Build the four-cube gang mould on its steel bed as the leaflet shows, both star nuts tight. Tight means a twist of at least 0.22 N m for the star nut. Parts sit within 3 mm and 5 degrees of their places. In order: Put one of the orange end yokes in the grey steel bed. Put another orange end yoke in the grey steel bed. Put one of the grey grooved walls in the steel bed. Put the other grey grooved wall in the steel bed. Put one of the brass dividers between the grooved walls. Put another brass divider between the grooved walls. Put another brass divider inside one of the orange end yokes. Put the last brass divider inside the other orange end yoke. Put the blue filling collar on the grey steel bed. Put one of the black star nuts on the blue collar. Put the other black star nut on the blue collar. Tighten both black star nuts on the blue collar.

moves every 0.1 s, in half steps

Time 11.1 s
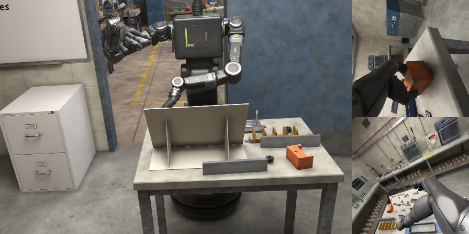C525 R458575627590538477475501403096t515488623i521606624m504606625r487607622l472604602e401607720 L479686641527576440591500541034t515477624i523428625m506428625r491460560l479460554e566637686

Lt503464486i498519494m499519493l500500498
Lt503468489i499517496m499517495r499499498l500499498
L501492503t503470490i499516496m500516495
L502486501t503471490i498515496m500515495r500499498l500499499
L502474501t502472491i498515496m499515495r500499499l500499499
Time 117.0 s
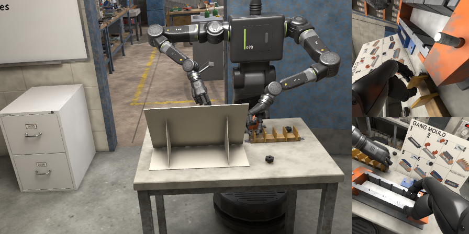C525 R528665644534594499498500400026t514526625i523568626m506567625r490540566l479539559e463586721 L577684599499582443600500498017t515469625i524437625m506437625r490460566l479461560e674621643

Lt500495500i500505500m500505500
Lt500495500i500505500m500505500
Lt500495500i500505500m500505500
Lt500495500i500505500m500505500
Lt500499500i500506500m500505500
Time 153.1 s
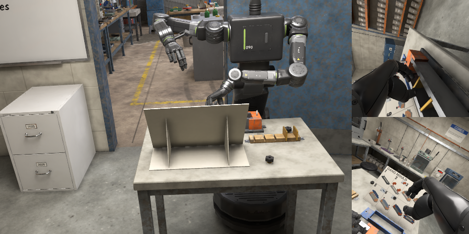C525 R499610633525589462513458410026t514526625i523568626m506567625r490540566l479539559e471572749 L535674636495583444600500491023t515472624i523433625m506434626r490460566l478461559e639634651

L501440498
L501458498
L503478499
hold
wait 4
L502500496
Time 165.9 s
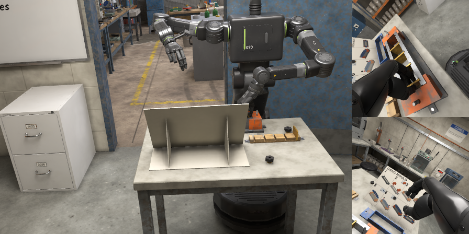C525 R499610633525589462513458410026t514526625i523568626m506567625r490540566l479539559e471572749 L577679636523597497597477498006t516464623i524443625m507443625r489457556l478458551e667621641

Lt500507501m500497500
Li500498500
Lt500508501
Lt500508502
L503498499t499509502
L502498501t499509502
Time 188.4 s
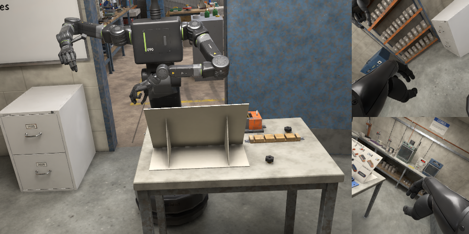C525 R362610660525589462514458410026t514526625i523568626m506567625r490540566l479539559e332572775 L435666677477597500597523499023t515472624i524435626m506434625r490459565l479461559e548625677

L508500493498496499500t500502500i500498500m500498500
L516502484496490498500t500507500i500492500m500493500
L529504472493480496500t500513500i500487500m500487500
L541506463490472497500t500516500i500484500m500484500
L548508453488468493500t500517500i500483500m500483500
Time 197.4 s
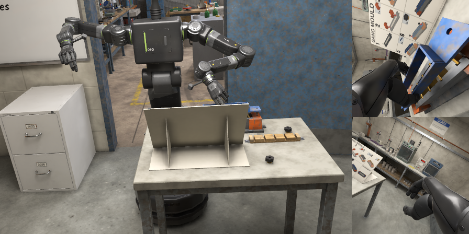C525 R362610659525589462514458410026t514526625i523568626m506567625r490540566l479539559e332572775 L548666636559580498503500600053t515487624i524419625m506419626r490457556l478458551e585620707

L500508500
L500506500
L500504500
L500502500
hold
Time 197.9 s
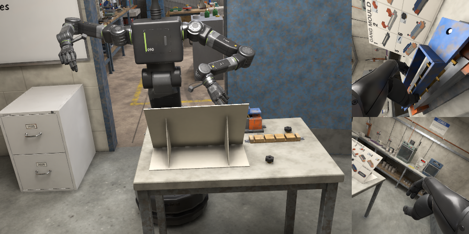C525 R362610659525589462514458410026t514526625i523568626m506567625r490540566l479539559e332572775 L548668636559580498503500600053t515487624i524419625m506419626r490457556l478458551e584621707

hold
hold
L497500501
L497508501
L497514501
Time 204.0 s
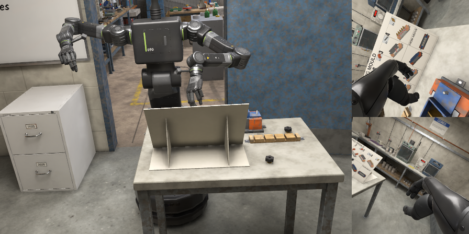C525 R362610659525589462514458410026t514526625i523568626m506567625r490540566l479539559e332572775 L514655623528595487543500590048t515485625i523422626m507422625r490460566l479461559e576619694

B501502500
B504507500
B508515500
B512523500
B516531500
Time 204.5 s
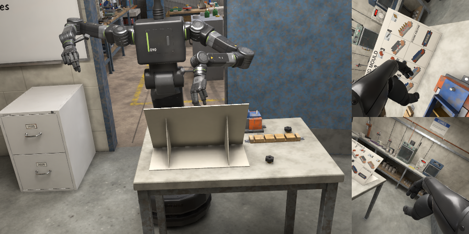C525 R368610656525589462514458410026t514526625i523568626m506567625r490540566l479539559e338572772 L520654619529595487543500590048t515485625i523422626m507422625r490460566l479461559e582619691

B520539500
B524545500
L504500497 B527550500
B529556500
B531560500
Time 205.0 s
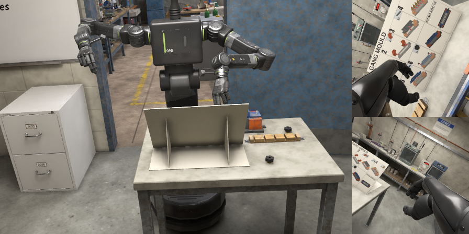C525 R394610642526589462514458410026t514526625i523568626m506567625r490540566l479539559e362572759 L546655605529595487543500590048t515485625i523422626m507422625r490460566l479461559e605619678

B533562500
B534565500
B534564500
B534564500
B534563500
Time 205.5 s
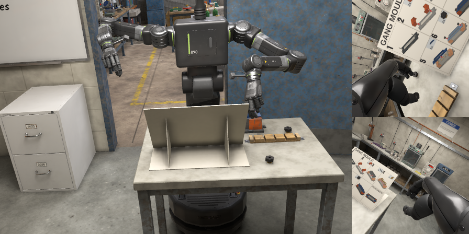C525 R427610623525589462514458410026t514526625i523568626m506567625r490540566l479539559e394572741 L579655587528595487543500590048t515485625i523422626m507422625r490460566l479461559e638619660

B532562500
B530558500
B527553500
B525547500
B522542500
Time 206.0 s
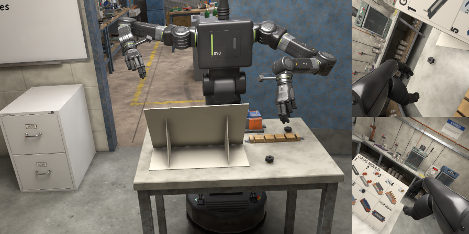C525 R455609608525589462514458410026t514526625i523568626m506567625r490540566l479539559e423572725 L607655571528595487543500590048t515485625i523422626m507422625r490460566l479461559e667619644

B518535500
B515528500
B511519500
B506511500
hold
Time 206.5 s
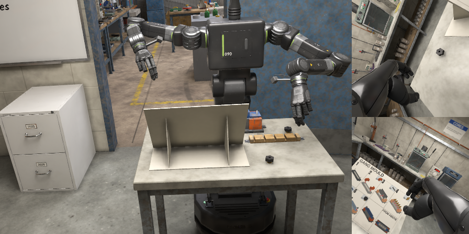C525 R466610601525589463514458410026t514526625i523568626m506567625r490540566l479539559e436572718 L618655565528595487543500590048t515485625i523422626m507422625r490460566l479461559e679619637

hold
hold
hold
hold
hold
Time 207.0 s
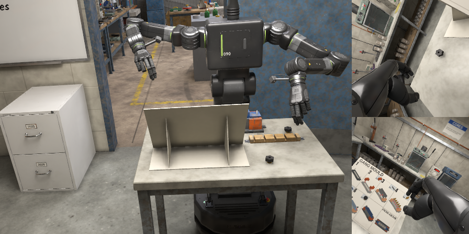C525 R465610602525589462514458410026t514526625i523568626m506567625r490540566l479539559e436572718 L617655565528595487543500590048t515485625i523422626m507422625r490460566l479461559e679619637

hold
hold
hold
L491506495501504503500
L481516489502508505500
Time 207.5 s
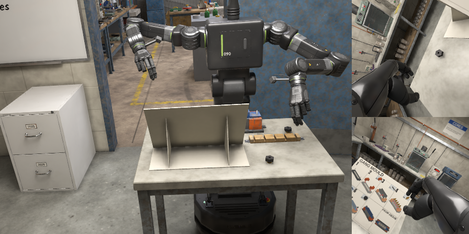C525 R465610602525589462514458410026t514526625i523568626m506567625r490540566l479539559e436572718 L616656565527595487545500589048t515485625i523422626m507422625r490460566l479461559e679620637

L464532483506514510500
L448542478508520514500
L436550472509524516500
L429554468509526516500
L425558466511528517500
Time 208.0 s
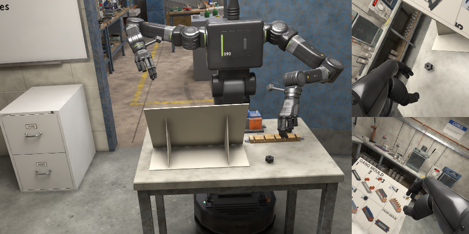C525 R465610602525589462514458410026t514526625i523568626m506567625r490540566l479539559e436572718 L600668558513599491561499579048t515485625i523421626m507422625r490460566l479461559e671625632

L427558467513528518500
L433554468512526516500
L440548472511524513500
L454534480509518509500
L471522486505510507500
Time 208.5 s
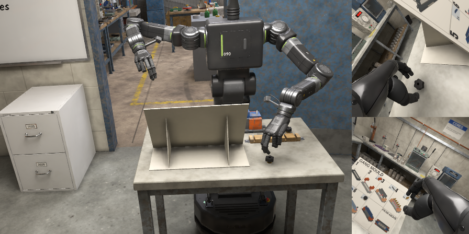C525 R465610602525589462514458410026t514526625i523568626m506567625r490540566l479539559e436572718 L584680552501600500576499565048t515485625i523421626m507422625r490460566l479461559e656629624

L488510493
L498502499499502502500
hold
hold
hold
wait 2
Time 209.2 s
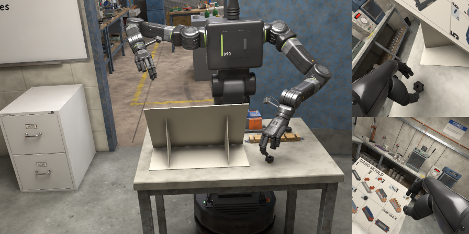C525 R465610602525589462514458410026t514526625i523568626m506567625r490540566l479539559e436572718 L583681551500600500577500564048t515485625i523421626m507422625r490460566l479461559e654630624

hold
L502498501
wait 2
L502510501
L504522502
L504536502
L503540499
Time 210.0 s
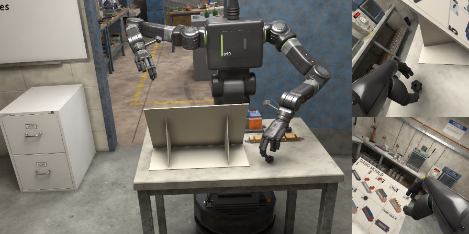C525 R465610602525589462514458410026t514526625i523568626m506567625r490540566l479539559e436572718 L583685552500600500577500564048t515485625i523421626m507422625r490460566l479461559e654631625

L503536499
L502526501
L502512501500500500500
L502504501
hold
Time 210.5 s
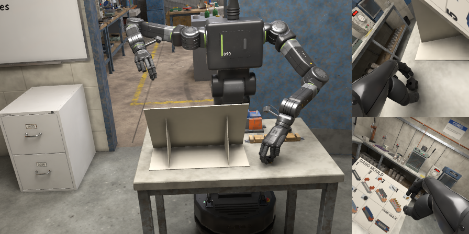C525 R465610602525589462514458410026t514526625i523568626m506567625r490540566l479539559e436572718 L583691552500600500577500564048t515485625i523421626m507422625r490460566l479461559e652633625

Lt500496500i500503500m500503500
Lt500491500i500509500m500509500
Lt500488500i500513500m500512500
Lt500497499i500502499m500501499
Lt501487497i500506498m499506498r500500498l500500499
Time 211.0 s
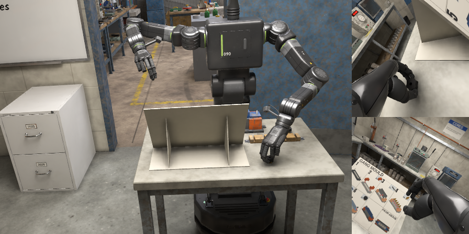C525 R465610602525589462514458410026t514526625i523568626m506567625r490540566l479539559e436572718 L583691552500600500577500564030t515475624i523431625m507430625r490460566l479461559e652633625

Lt500501500i500501500m500505500r500499500l500501500
Lt500491498i500507499m500506499r500500499l500500499
Lt501479494i499512498m500509497r500500497l500500498
Lt503469489i498514496m499512495
Lt503471489r500500497l501500497
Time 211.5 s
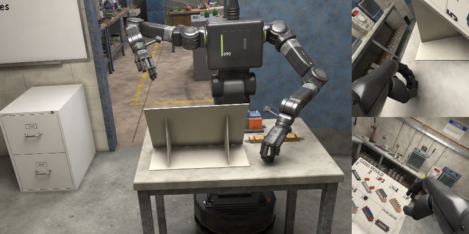C525 R465610602525589462514458410026t514526625i523568626m506567625r490540566l479539559e436572718 L583691552500600500577500564024t515472624i524433625m506433625r490460563l479461557e652633625

Lt503470489i498516495m499514495r500500497
Lm500514494l501499498
Lt502474491i498515496m500513495r500500497l500500498
Lt502481494i498511497m500509497l500500498
L502498501t501484495i499509497m500508497r500499497l500500498
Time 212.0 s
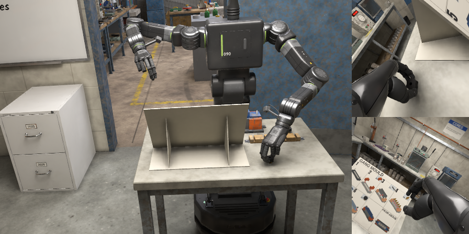C525 R465610602525589462514458410026t514526625i523568626m506567625r490540566l479539559e436572718 L583691552500600500577500564024t515473624i524433626m506433625r490460559l479460553e652633625

L502494501t501485496i499509498m500507498l500499498
L502486501
L503474499t502483496r499499499l500499499
L502460505t502482495m499508497l500499499
L501448519e526480498
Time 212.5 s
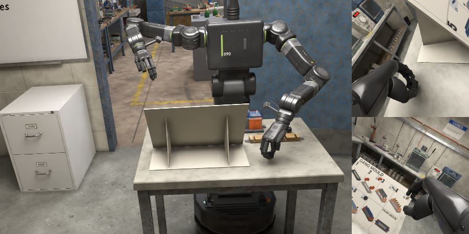C525 R465610602525589462514458410026t514526625i523568626m506567625r490540566l479539559e436572718 L583685553500600500577500564025t515473624i524433626m506433625r490458557l478459551e653632625

L501436539t501484495m500507497r500498499
L504428559
L504422573t502481494i498511497m500509497
L504424580502500501500t502477493i498513496m499511496
L503424582t503474491i498514495m499512495
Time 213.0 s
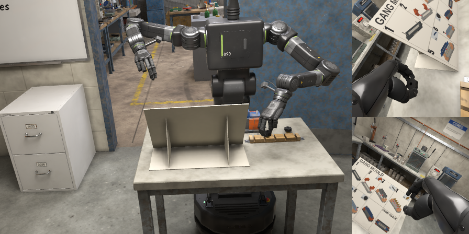C525 R465610602525589462514458410026t514526625i523568626m506567625r490540566l479539559e436572718 L584666569500600500577500564024t515473624i524434626m506433625r490457556l478458551e665627629

L504426577
L502438563
L503456545t503473490i498514495
L502474526t502472490m500512496
Lt502476492i498513496m500510496
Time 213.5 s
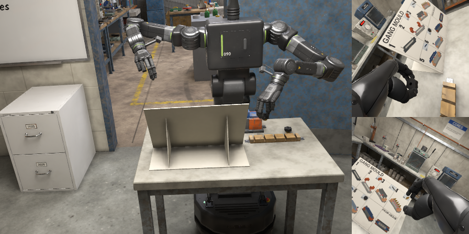C525 R465610602525589462514458410026t514526625i523568626m506567625r490540566l479539559e436572718 L584655582500600500577500564024t516472624i524434625m506434625r490457556l478458551e671623631

Lt501481494i499510497m500508497
L503500499t501482495
Li499510498
Lt501482495
B494496500
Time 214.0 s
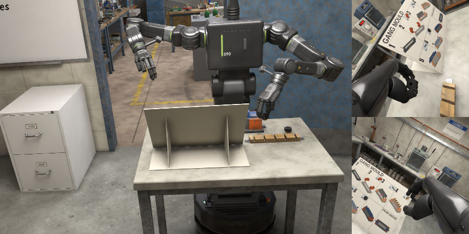C525 R465610602525589462514458410026t514526625i523568626m506567625r490540566l479539559e436572718 L584655582500600500577500564024t516473624i524434626m506434625r490457556l478458551e671623631

Lt501483495m500507498 B485490500
Li498509497 B473483500
B463477500
B455471500
B449467500
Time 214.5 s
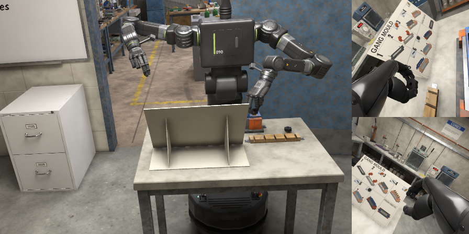C525 R455610620525589462514458410026t514526625i523568626m506567625r490540566l479539559e427572733 L574655599500600500577500564025t516473624i523433625m506433625r490457556l478458551e663623646

Lt501481494i499511497m500508497 B445465500
Lm500509497 B444465501
Lt501480494 B445465501
B450468500
B455472499
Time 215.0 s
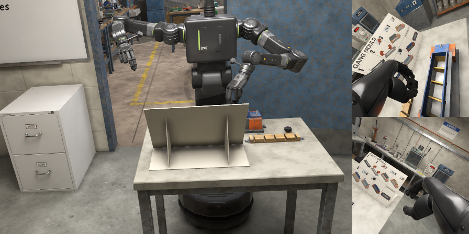C525 R437610649526589462514458410026t514526625i523568626m506567625r490540566l479539559e410572761 L556654628500600500577500564024t515473624i524433625m506433625r490457556l478458551e645623674

B463477500
B473483500
B485490500
hold
hold
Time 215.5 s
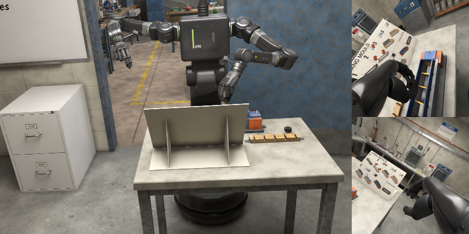C525 R431610658525589462514458410026t514526625i523568626m506567625r490540566l479539559e402572773 L550655637500600500577500564024t515473624i524433625m506433625r490457556l478458551e638623687

hold
hold
hold
hold
hold
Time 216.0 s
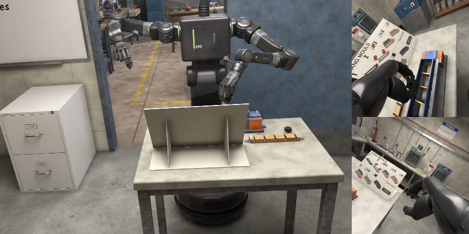C525 R431610658525589462514458410026t514526625i523568626m506567625r490540566l479539559e402572773 L550655637500600500577500564024t515473624i524433625m506433625r490457556l478458551e638623687

hold
hold
L488500498500496500500
L466502500500492500500
L433506502500484500500t501481495
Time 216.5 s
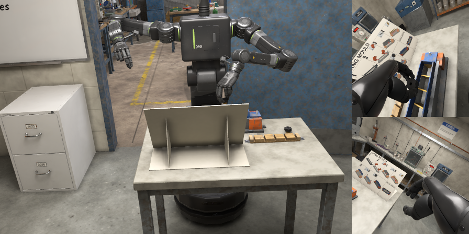C525 R432610658525589462514458410026t514526625i523568626m506567625r490540566l479539559e402572773 L546655637500600500574500567024t515473624i524433625m506433625r490457556l478458551e635624685

L409508500500478500500
L391508500498476499500t501480494i498512497m500510496
L387508498498474499500t502477493
L391512500498474499500t502476492i498513496m500511496
L404516500500476500500
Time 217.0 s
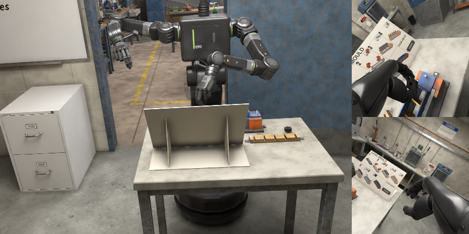C525 R431610658525589462514458410026t514526625i523568626m506567625r490540566l479539559e402572773 L518658637501600500558499582024t515473624i524434625m507434625r490457556l478458551e609631675

L431522501500484500500t502477492
L460528503497490501500t502481494i498511497m499509497
L483528502t502479493i498512496m499510496
L497522501t501484496i499509498m500507498
Lm500507497
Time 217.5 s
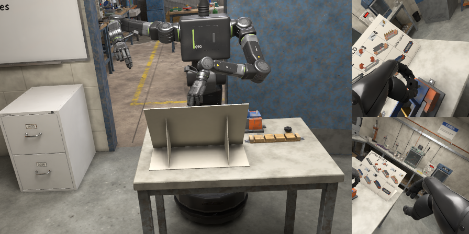C525 R432610658525589462514458410026t514526625i523568626m506567625r490540566l479539559e402572773 L510665637501600499552500585025t515473624i523433626m507433625r490457556l478458551e598634675

Lt501483495i499510497
hold
hold
hold
L502502501502502501500t502481494m500508497
L500504500502504501500
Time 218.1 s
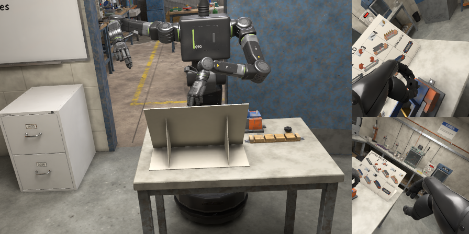C525 R432610658525589462514458410026t514526625i523568626m506567625r490540566l479539559e402572773 L510665637500600500553500585025t515473624i524434625m507434625r490457556l478458551e599635676

L500506500501504503500
L500506500499504502500t501481494i498511497e505498498
L502508501499504502500t501480494
L503510499
L503510499
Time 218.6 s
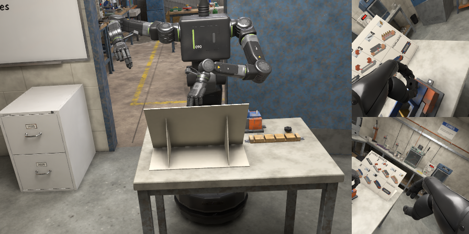C525 R432610658525589462514458410026t514526625i523568626m506567625r490540566l479539559e402572773 L510667637499600500555501583024t515473624i523434625m507434625r490457556l478458551e600635676

L503508499t502480494
hold
hold
hold
L502502501
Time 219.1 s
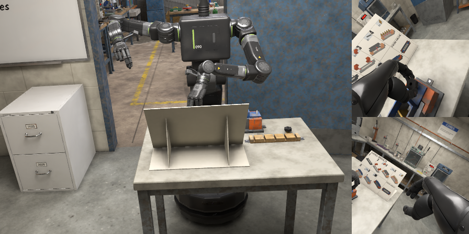C525 R432610658525589462514458410026t514526625i523568626m506567625r490540566l479539559e402572773 L510668637499600500555501583024t516473624i523434625m507434625r490457556l478458551e600635676

L502506501501500498500
L502510501501502498500
L502508501501510498500t501482495i499510497
L502506501501546498500t501484496m499507498
L502502501501584498500t501486496i499508498m499506498
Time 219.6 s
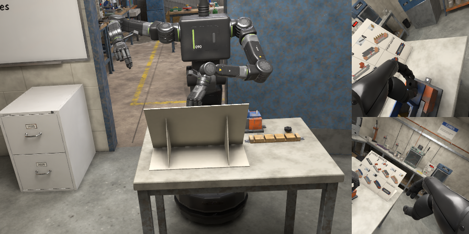C525 R432610658525589462514458410026t514526625i523568626m506567625r490540566l479539559e402572773 L510670638501600500572499570023t516473624i523436625m506434625r490457556l478458551e601634676

L503500499500600500500t501484496i499508498m500507498
L504500497501598503500t500483495e512452474
L502500496501596503500t500481495i499508498m500508497
L502500496502596501500t500482495e470462475
L502500496502596501500t498484495
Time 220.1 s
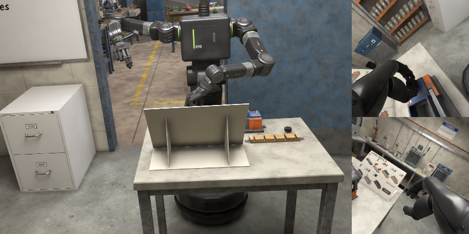C525 R432610658525589462514458410026t514526625i523568626m506567625r490540566l479539559e402572773 L510670638502600500600498492022t518472624i524436625m506434625r490457556l478458551e603624670

L500500496502602501500t497485496i499507498m500507498
L499500497502608501500t497488496i499506498m500505498
L499500497502614501500t499495499i499502499m500502499e380452482
L498500499502616501500t499500500i500499500m500499500e364432487
L498498499502584501500t500501500e394440497
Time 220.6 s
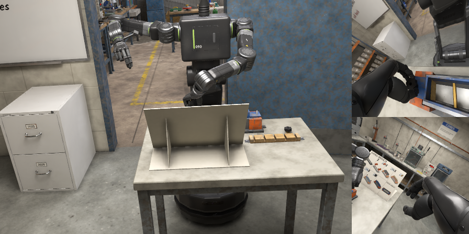C525 R432610658525589462514458410026t514526625i523568626m506567625r490540566l479539559e402572773 L510670637501600500552500414026t519475624i524434625m506434624r490457556l478458551e578614665

L498496499500538500500t499501500i500498500m500498500
Lt498501500i500498500m500497500
Lt498503500i500495500m500495500
Lt497508499i500490500m500491500r500501502l500501501
Lt496509499r500502506l500502505
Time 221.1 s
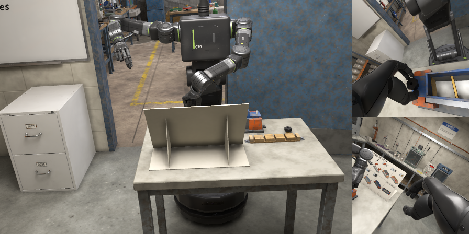C525 R432610658525589462514458410026t514526625i523568626m506567625r490540566l479539559e402572773 L510670637501600500545499411041t517481624i524425625m506426624r490458557l478459552e571610665

Lt498505500i500495500m500495501r500501504l500501504
Lr500501506l501501506
Lt500499500r500501505
Lr500502503l501501504
L504488502r500500502
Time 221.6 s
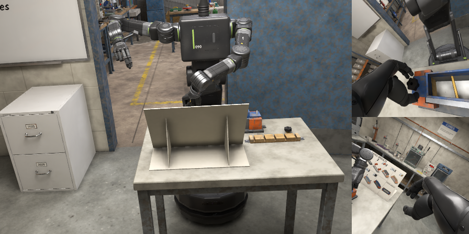C525 R432610658525589462514458410026t514526625i523568626m506567625r490540566l479539559e402572773 L510670637501600500545499411046t516484624i524423625m506422625r490460565l479461559e571610665

L502474501r500500501l500500501
L502456501
L502442501e510468490
L502444501e510460490
L504456500e507466492
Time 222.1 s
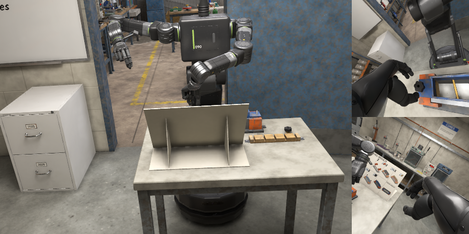C525 R432610658525589462514458410026t514526625i523568626m506567625r490540566l479539559e402572773 L510659637501600500545499411046t516484624i524423625m506422625r490460566l479461560e574604663

L504474502
L502488501
hold
hold
hold
L509498500499496502500t499501501i500499501m500499500
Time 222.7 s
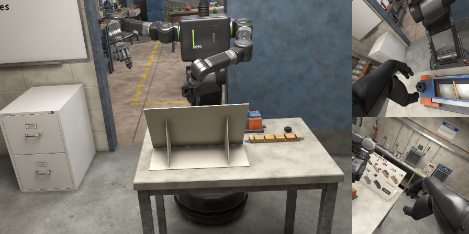C525 R432610658525589462514458410026t514526625i523568626m506567625r490540566l479539559e402572773 L510657637501600500545499411046t516484624i524423625m506422625r490460566l479461560e575602663

L519498499499488502500
L532498495500476500500t500501500i500499500
L542498493500468500500
L549496493500464500500
L552496492502460501500
